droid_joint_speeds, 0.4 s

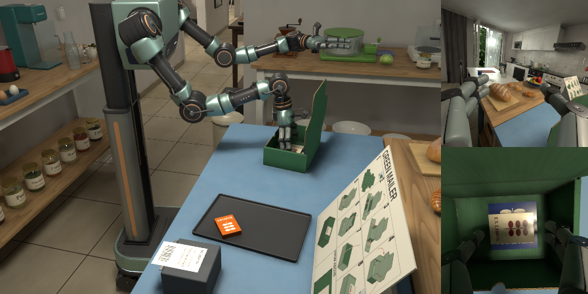R joints 26 -4 85 -9 -98 109, 600 -229 56, 23 -8 -97, -34 -94 0, 103, tips 0 -61 145, 12 59 147, -12 60 146. L joints 44 1 63 83 -47 23, 788 75 347, 68 -72 10, -73 -68 9, 85, tips 0 52 146, 12 -50 147, -12 -51 147. Torso joints 764. Base. Camera 475 -1480 734, -10 87 -48, 100 10 -3

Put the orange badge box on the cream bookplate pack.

[0.02, 0.15, 0.50, 0.05, -0.45, -0.55, 0.36, 0.000, 0.031, 0.000, 0.000, -0.028, -0.002, 0.000, -0.034, 0.001, 0.00, 0.00, 0.00, -0.01, 0.00, 0.00, 0.32, 0.000, 0.000, 0.000, 0.000, 0.000, 0.000, 0.000, 0.000, 0.000, 0.000, 0.000, 0.000, 0.000]
